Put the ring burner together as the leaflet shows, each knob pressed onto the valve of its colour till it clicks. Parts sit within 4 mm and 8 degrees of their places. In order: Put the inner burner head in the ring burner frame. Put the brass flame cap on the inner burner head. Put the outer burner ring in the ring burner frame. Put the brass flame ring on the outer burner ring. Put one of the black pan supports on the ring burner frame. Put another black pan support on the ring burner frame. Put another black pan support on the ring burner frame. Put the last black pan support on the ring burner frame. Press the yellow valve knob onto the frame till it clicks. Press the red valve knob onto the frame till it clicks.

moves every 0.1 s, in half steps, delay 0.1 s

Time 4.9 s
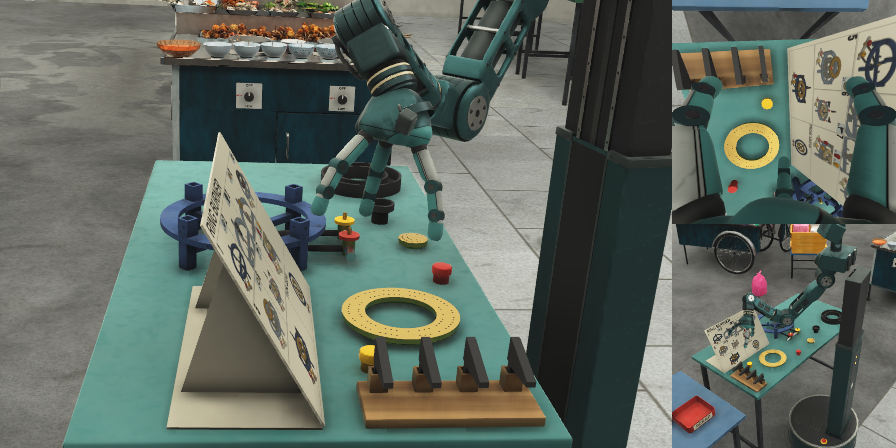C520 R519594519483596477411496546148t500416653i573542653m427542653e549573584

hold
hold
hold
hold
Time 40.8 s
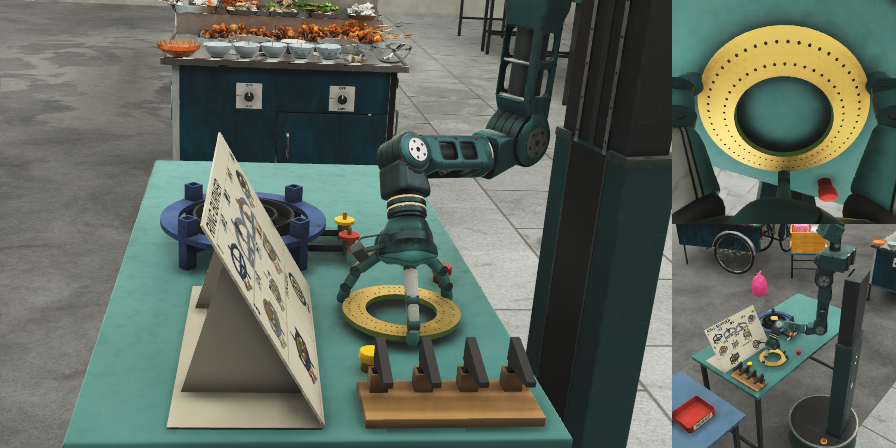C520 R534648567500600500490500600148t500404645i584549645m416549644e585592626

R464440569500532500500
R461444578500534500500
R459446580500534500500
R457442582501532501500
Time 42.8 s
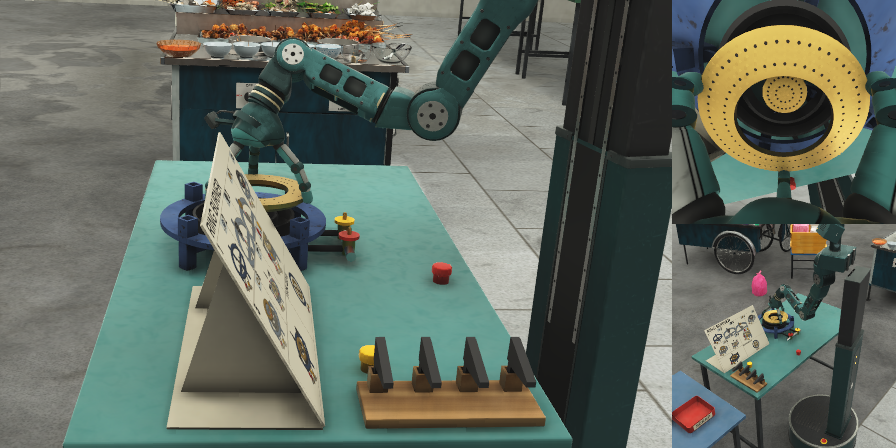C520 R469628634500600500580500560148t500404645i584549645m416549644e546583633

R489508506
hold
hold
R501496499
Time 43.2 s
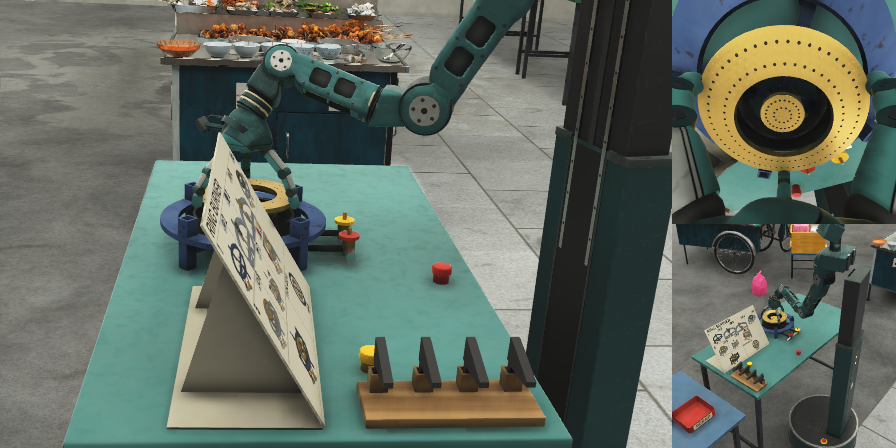C520 R467629635500600500581500559148t500404645i584549645m416549644e545583633

hold
hold
R497512497
R494528497t500516506i476487509m523486509
R496530499499500499500
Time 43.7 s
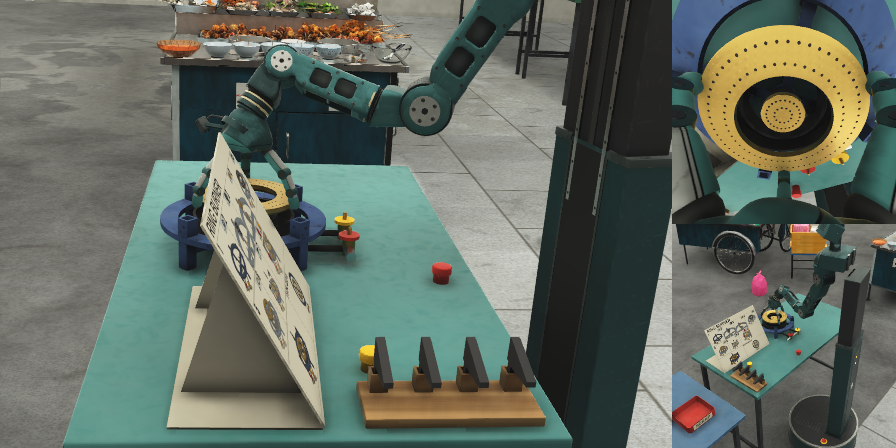C520 R466632634500600500581500559148t500404645i584549645m416549644e545583633

R497520500
R500512500500500500500
R501510499
hold
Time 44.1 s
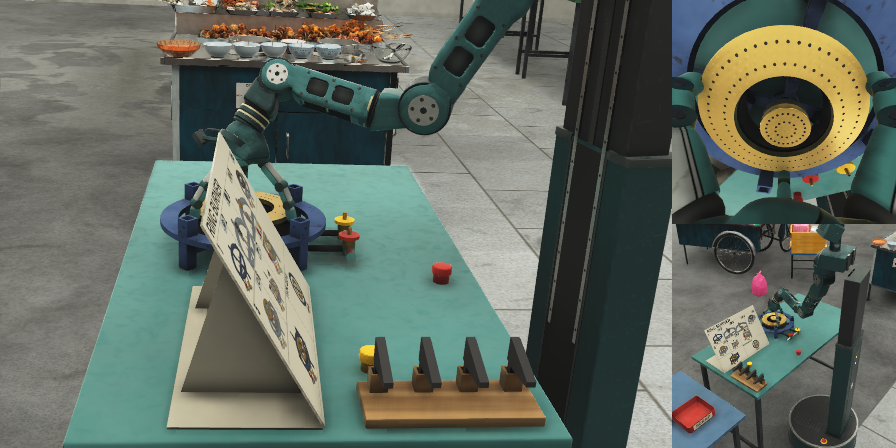C520 R466636634500600500581500559148t500404645i584549644m416549644e545583633

R500500500
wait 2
R501500501t500512505i482490508m517490508
Rt500504502i494497503m506497503
Rt500499500i501500500m499500500
Rt500499499i501501499m499501499
Rt500498499i501501499m499501499
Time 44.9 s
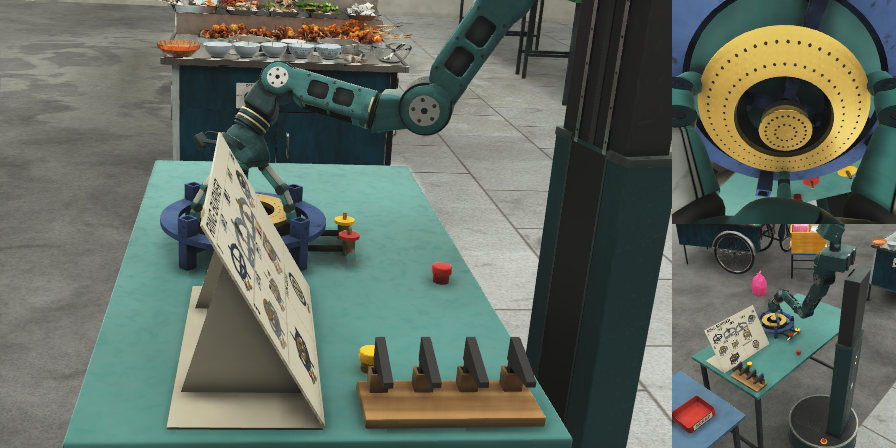C520 R466636634500600500581500559148t500402643i587550643m413550643e545583633

Rt500498498i502501498m498501498
Rt500495496i505503497m496502497
Rt500495496i504502497
hold
hold
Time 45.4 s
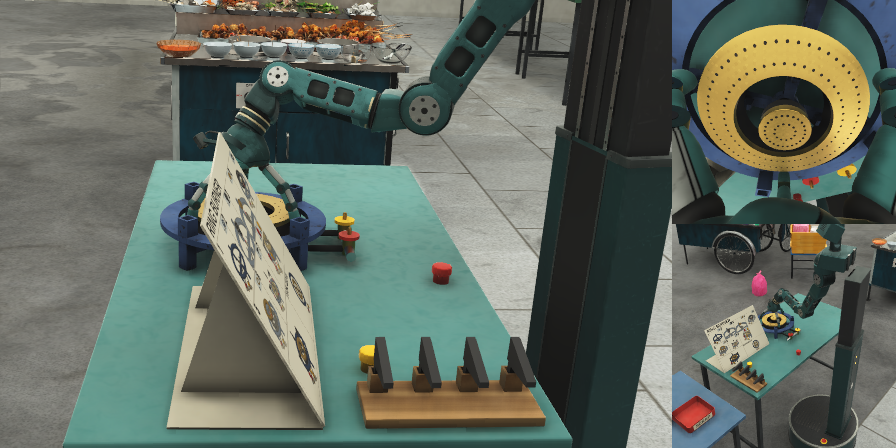C520 R466636634500600500581500559148t500397639i590552640m410552640e545583633

Rt500499499
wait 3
R500488500
R499472499t500501502i497498502m502499502
R497454494499500501500t500507506i492496506m507496506
R496438487496500501500t500511509i489494508m510494508
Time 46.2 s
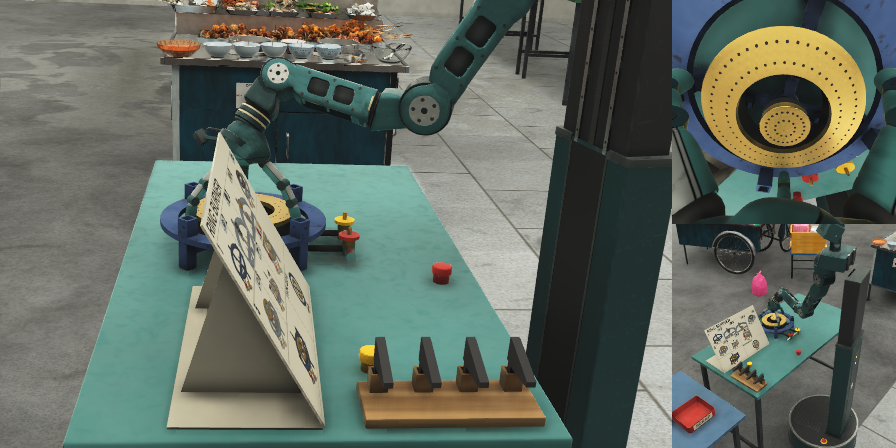C520 R466633634500600500581500559148t500397640i589551640m411552641e545582633

R493422476490498504500t500512509i490494508m508495506
R493414465486496506500t500511507i489494508m509495507
R495412455483492506500t500510506i490494506m511493506
R495414446483490506500t500509503i489494503m512493504
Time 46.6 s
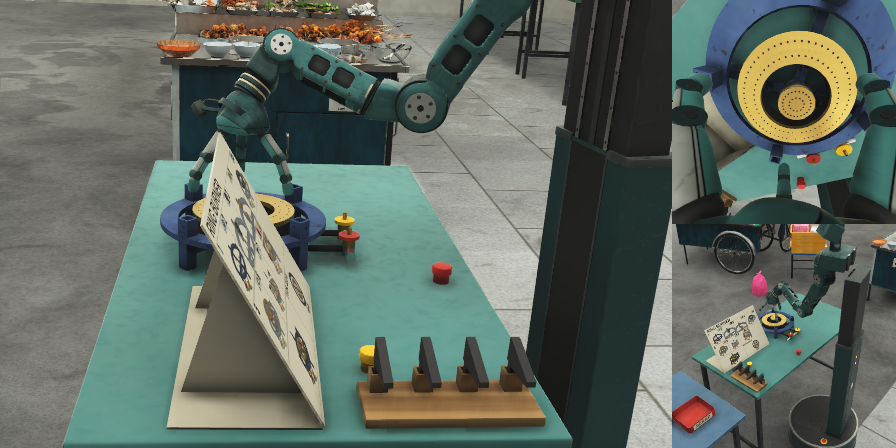C520 R465616628497600492580507560148t500411650i577545650m421546649e542581633

R499418439482486507500t500508501i490494501m512493502
R505422434480484506500t500506500i490494500m509495500
R510428431482482504500t500504500i489494500m510494500
R516432428483480503500t500504500i489494500m511494500
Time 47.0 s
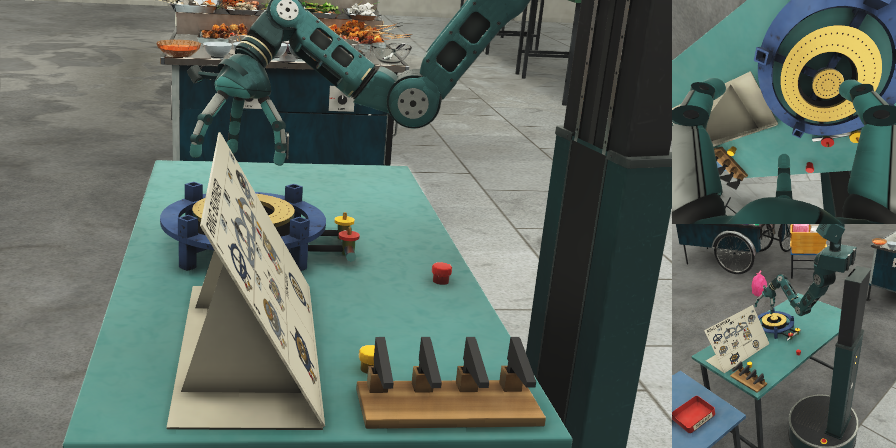C520 R465598613493597478571520567132t500421652i562536652m437536652e538579631

R526440424487476501500t500509500i489494500m511494500
R533448420489474500500t500510500i489494500m511494500
R541462417494472497500t500510500i489494500m511494500
R548474415497472494500t500509500i489494500m511494500
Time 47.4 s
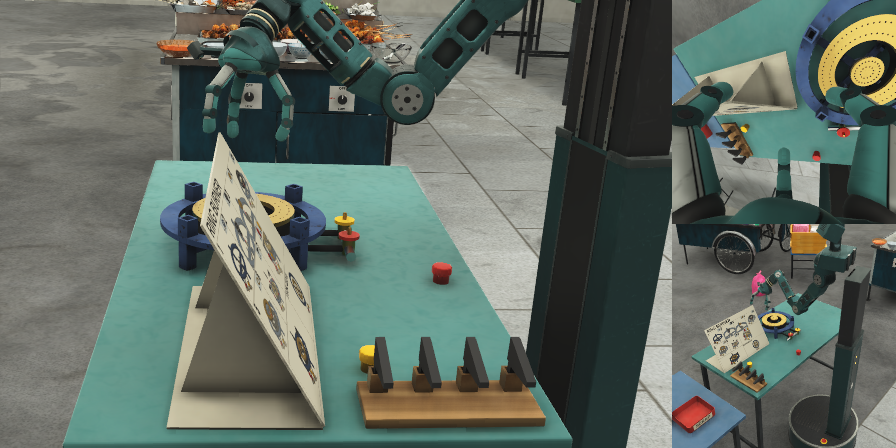C520 R470588599497595470560526576108t500431653i550529652m449530652e535577626

R554488415503470492500t500509500i489494500m511494500
R558500417506470492500t500510500i489494500m511494500
R561510420510472490500t500510500i490494500m510494500
R563518421513472490500t500510500i490494500m510494500
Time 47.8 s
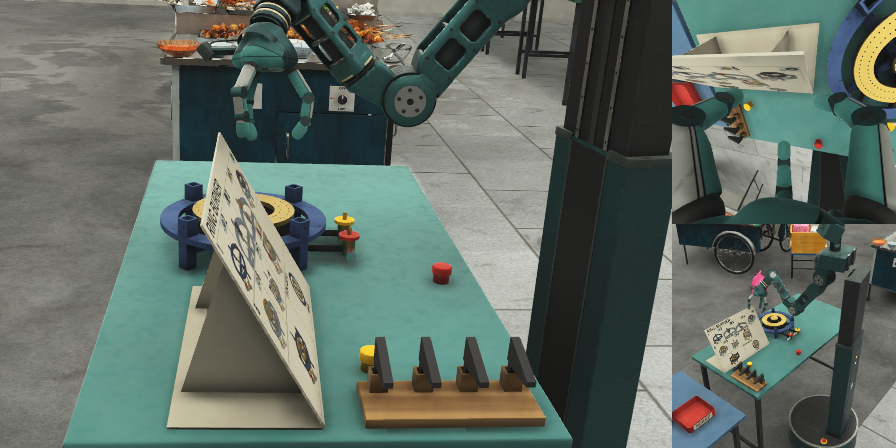C520 R482586582508596473544521587081t500443653i538522652m461522652e536577618

R563526424516472490500t500510500i490494500m510494500
R563530427516472490500t500512500i491495500m510494500
R564532428517472492500t500512500i496498500m504498500
R564534428516472493500t500512500i497498500m504498500
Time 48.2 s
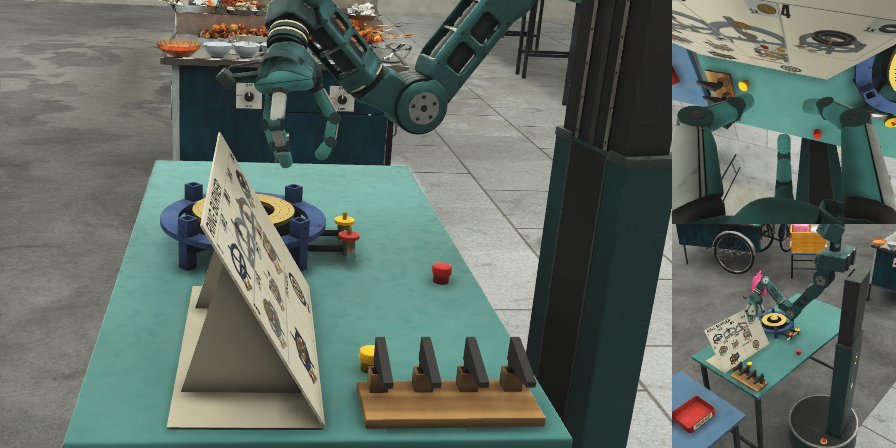C520 R495591566519597487526508596054t500456653i527515652m473516652e539577607

R565536430516472493500t500512500
R568538432516470493500t500504499i494496498m506496498
R570538434517470494500t500516494i477487489m523487489
R571538435516472496500t500504500i500500501m500500501
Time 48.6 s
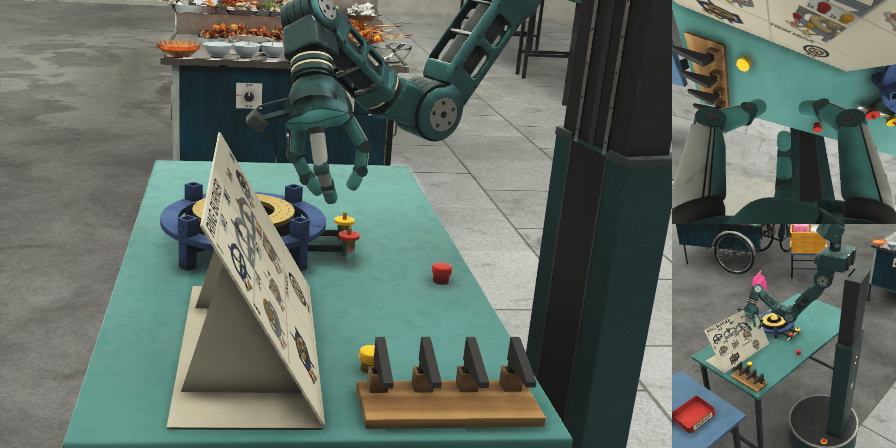C520 R511600550525597506503493600032t500470651i518511650m481511650e544577597

R572538437516472499500t500511497i491495496m509495496
R574538438516472499500t500496503i512507505m488507505
R575536440514472500500
R575536440513472499500
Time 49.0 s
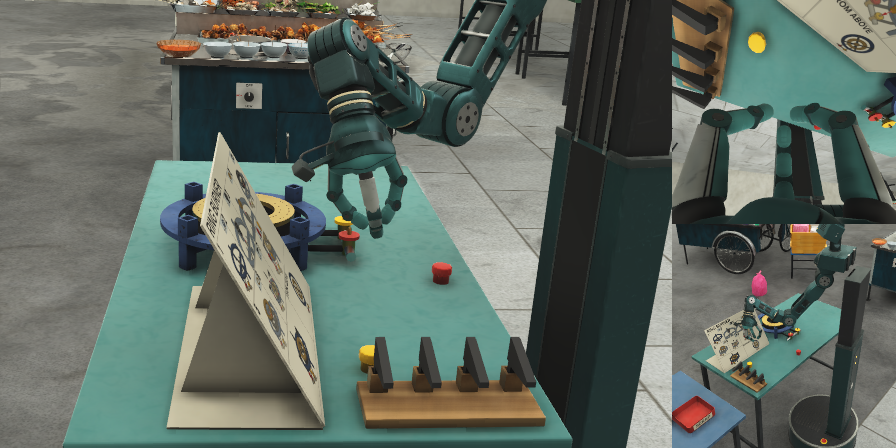C520 R526608538523595522483482597032t500474652i520512651m480512651e550576587

R577536441511472500500
R579534441511474503500
R581532442510474504500
R582532444507474504500
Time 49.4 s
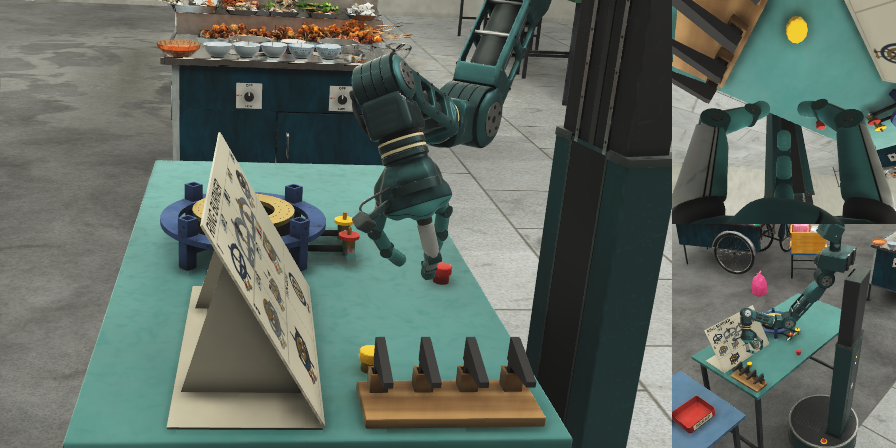C520 R542615526516592535464473589039t500472652i524514652m476514652e558573578

R582530447504474504500
R584530448503474506500
R578528454501476507500
R571526461501478507500
